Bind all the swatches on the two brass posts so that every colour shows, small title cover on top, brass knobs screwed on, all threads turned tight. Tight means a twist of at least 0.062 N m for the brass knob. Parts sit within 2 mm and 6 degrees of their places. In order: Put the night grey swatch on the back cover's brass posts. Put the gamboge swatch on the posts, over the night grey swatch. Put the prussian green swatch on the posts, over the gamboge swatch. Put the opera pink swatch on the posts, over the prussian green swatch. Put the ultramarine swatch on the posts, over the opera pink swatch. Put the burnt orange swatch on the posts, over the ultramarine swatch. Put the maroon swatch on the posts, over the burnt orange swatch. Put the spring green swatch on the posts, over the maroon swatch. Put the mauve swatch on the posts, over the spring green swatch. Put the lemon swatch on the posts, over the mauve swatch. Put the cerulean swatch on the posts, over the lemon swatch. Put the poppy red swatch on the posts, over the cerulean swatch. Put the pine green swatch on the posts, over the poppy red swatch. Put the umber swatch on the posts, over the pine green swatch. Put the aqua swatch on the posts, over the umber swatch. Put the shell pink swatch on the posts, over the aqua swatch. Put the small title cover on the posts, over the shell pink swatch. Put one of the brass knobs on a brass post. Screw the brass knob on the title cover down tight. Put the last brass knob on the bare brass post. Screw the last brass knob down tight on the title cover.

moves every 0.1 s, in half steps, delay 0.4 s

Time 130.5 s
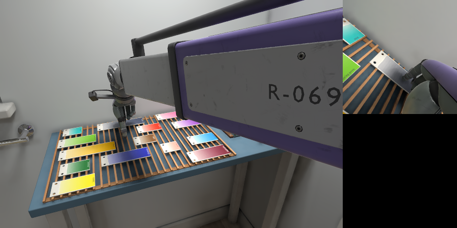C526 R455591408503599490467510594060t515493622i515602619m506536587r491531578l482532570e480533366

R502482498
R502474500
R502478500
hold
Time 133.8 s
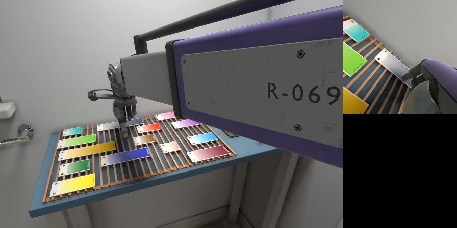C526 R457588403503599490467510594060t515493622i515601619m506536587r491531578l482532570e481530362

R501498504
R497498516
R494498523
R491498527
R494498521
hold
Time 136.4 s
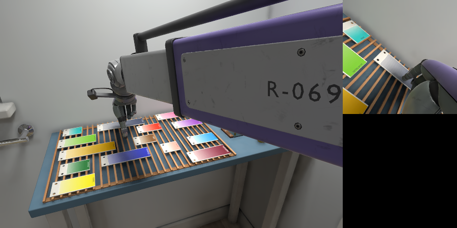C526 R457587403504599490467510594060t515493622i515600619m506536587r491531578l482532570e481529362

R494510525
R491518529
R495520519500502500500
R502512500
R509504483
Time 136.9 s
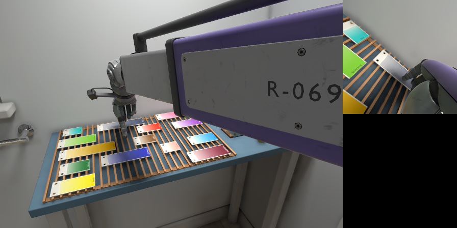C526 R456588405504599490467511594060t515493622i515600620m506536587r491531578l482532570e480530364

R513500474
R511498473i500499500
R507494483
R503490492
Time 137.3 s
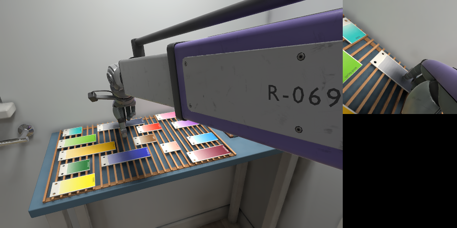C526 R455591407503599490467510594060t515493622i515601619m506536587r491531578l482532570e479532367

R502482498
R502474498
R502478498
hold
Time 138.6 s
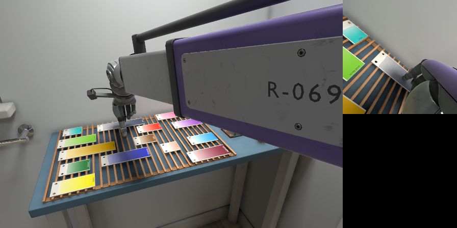C526 R455589406504599490467511594060t515493622i515601619m506536587r491531578l482532570e480531365

R510498475
R509494483
R505490493
R502480498
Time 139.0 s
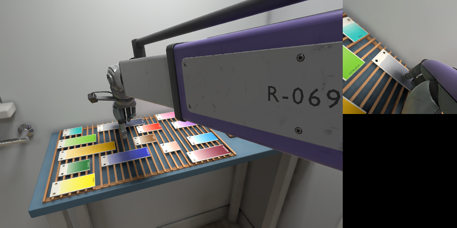C526 R456591405503599490467510594060t515493622i515602619m506536587r491531578l482532570e480532365

R502474500
R502480500
R502490498
hold
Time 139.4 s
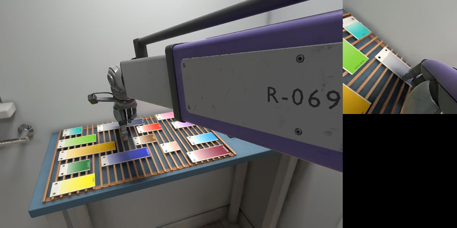C526 R457590402504599490467510594060t515493622i515601619m506536587r491531578l482532570e481532362

hold
hold
R498504512
R494510521
R494516525
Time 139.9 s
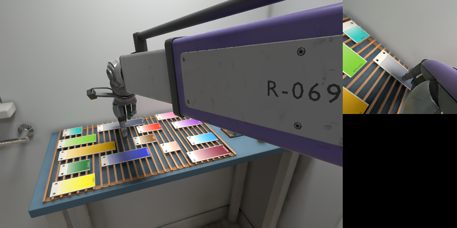C526 R457587402504599490467511594060t515493622i515601619m506536587r491531578l482532570e481529362

R495518515
R502514500
R506504487
R510498477
R510498477
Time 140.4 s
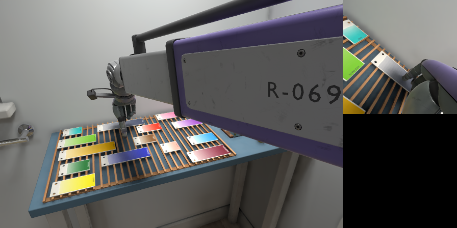C526 R455590406504599490467511594060t515493622i515601619m506536587r491531578l482532570e480531366

R507494485
R505490493
R502480498
R502474498
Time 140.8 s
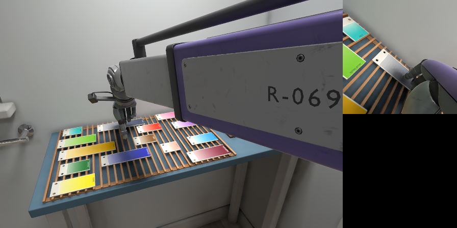C526 R456591404503599490467510594060t515493622i515602619m506536587r491531578l482532570e480532364

R502478500
R502490498
hold
hold
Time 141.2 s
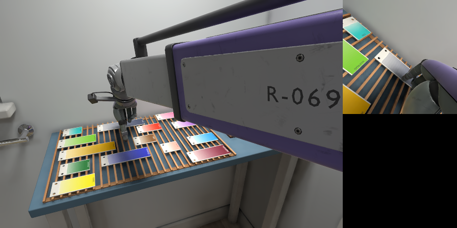C526 R457589402504599490467511594060t515493622i515601619m506536587r491531578l482532570e481531362

R498498512
R493500527498500500500
R487500542
R484500548498500500500
R486504546498500500500
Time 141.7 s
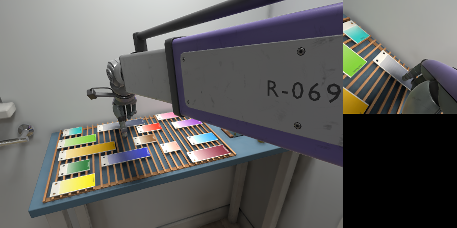C526 R457587402504599490467511594060t515493622i515601619m506536587r491531578l482532570e481529362

R489510541498500500500
R494516523
R499518508
R504512490
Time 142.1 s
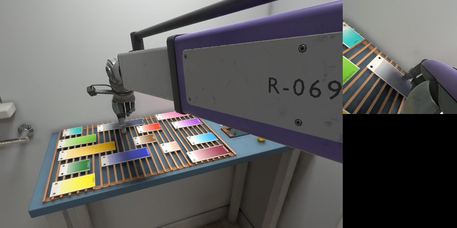C526 R454588410504599489467512594060t515493622i515601619m506536587r491531578l482532570e477529372

R507502481
R510498475
R510496475
R507494485
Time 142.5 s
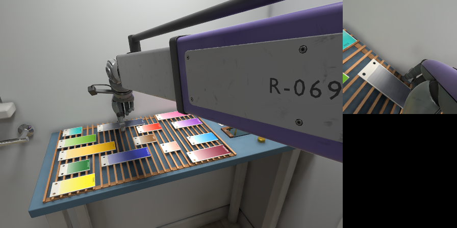C526 R453591415504599488467513594060t515493622i515601619m506536587r491531578l482532570e476532375

R505488493
R502478498
R502470498
R502476500
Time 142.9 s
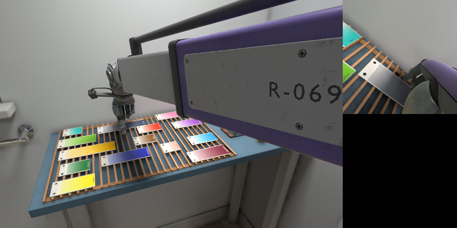C526 R454591410504599488467513594060t515493622i515601619m506536587r491531578l482532570e478532371

hold
hold
R502498498
hold
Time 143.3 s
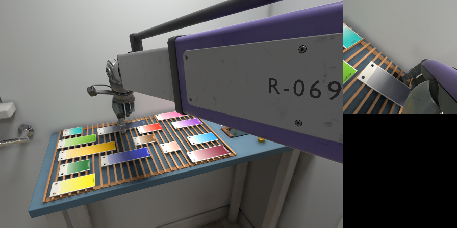C526 R454588410504599488467513594060t515493622i515601619m506536587r491531578l482532570e478529370

Rt500503500i500497501
R500498500502500500500t500506500i500494502
R499498504504498501500t500509500i500491502
R497498504506496503500t500509499i499491499
R497498506506496503500t500510492i499490492
R495498507508496503500t500511487i500490487
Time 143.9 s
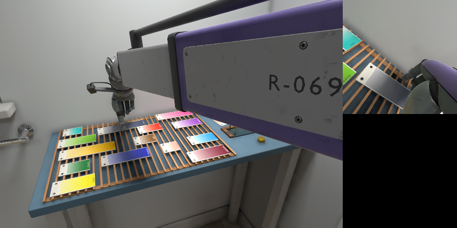C526 R454587410504599488467513594057t515495622i515599620m506536587r491531578l482532570e478528371

R494500509510496504500t501509487i502491486
R494502509510494504500i501496493
R495506507510494504500t500501499i500499500
R495510505508494503500t500507498i501494499m500500498r500499498l501500499
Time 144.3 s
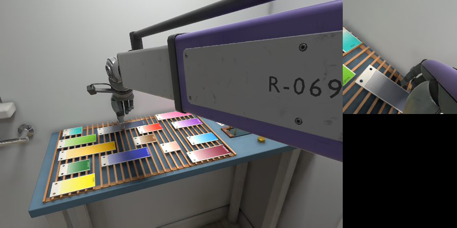C526 R453587412503600492465509593035t515510615i515584614m506536587r491531578l482532570e478529370

R497510504506496503500t500502499i501499498m500500499r500500499l500500501
R500510502504498503500t500502500i500498500l501500500
R502508502t500509498i501491496m500499497r500499497l501499498
R502506500t500502499i500499499m500500501r500499500l501500500
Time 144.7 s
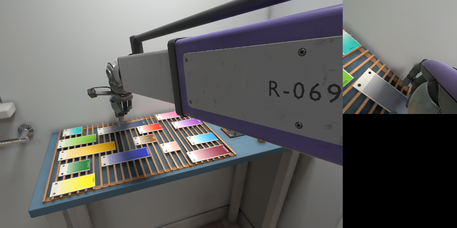C526 R451588414502600498462503592028t516514609i516580608m506536587r491531578l482532570e478531370

R502504500t501507497i501495496m500499498r500499498l501500499
R502500498t500495500i499507500m500501502r500501501l500501502
hold
hold
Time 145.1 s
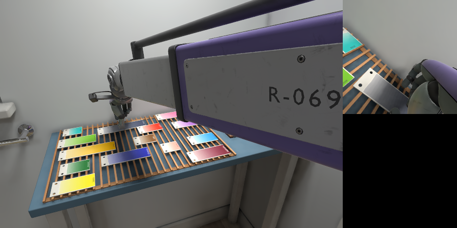C526 R451591414500600500460500592016t516523606i517572605m507535585r491531577l482532569e478534370

hold
R502508498
R503518496
R500524498
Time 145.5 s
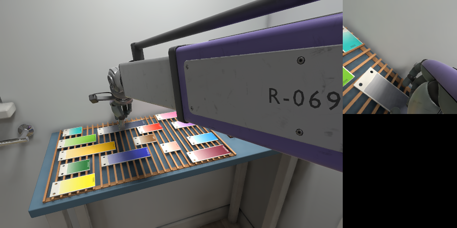C526 R451591414500600500460500592024t516518606i516578605m507536586r491532578l482532570e478535370

R500520498
R502512498
hold
hold
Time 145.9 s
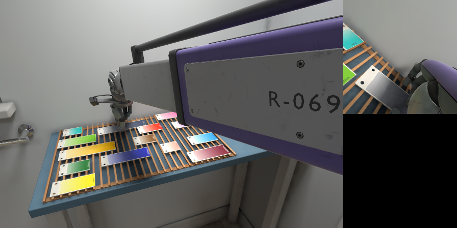C526 R451594414500600500460500592025t516518606i516579605m507536587r491532578l482532570e478536370

Rt500499500
hold
R502500500
R502502500
R502504498
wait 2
Rt501498501
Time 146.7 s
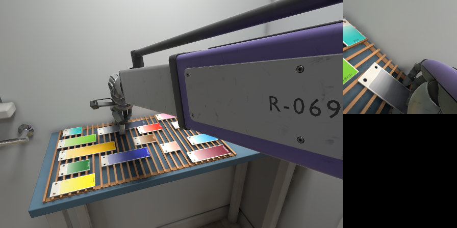C526 R451596414500600500460501592024t516518606i516579605m507536587r491532578l482532570e478539370

hold
hold
R502502500
Rt500497501
R502500498
hold
R502502498
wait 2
Rt500502499i500497501
Rt501503498i501495500
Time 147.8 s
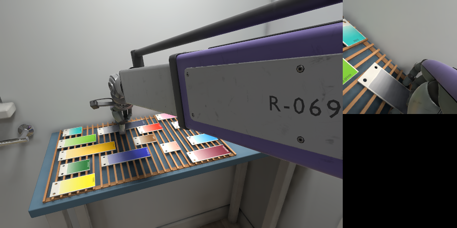C526 R451596414500600499460501592025t516518607i516579605m507536587r491532578l482532570e478539370

Rt501504498
Rt501504498i501495500
Rt500501500i500499500m500500499l501500500
Rm500499498r500499498l501500499
Rm500499497r500499497l501499498
Rt500502500i500498500m500499497r500499496l501499498
